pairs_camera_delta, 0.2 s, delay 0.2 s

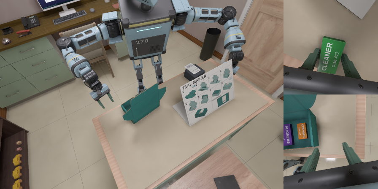R -225 59 925, 35 76 55, -73 58 -35, 61. L 682 -145 1151, 11 59 80, -74 -50 46, 58. Base. Camera 917, -10 -60 -79

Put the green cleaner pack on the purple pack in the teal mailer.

L: position x=+0 y=+0 z=+0 grip=-6 | base forward=+0 left=+0 turn_left=+0.0
